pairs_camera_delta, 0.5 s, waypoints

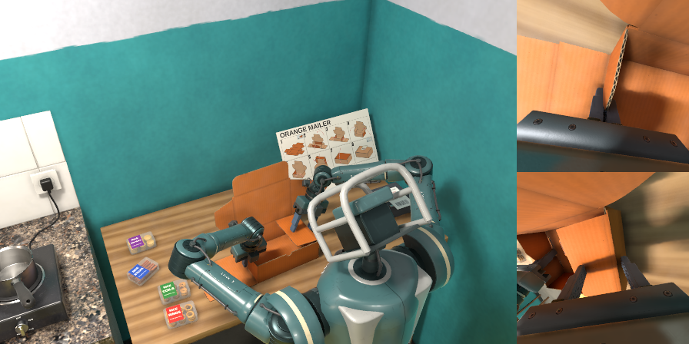R 151 194 1716, -30 86 41, 83 2 56, 64. L -41 310 1688, -10 64 76, 88 -30 37, 2. Base. Camera 1252, -3 -81 -58

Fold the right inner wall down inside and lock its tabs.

R: position x=-2 y=+13 z=+9 rotation rx=+8.4 ry=+9.0 rz=-12.9 grip=-7 | L: position x=+0 y=+1 z=+1 rotation rx=-0.1 ry=+0.1 rz=+0.0 grip=-2 | base forward=+0 left=+0 turn_left=+0.0
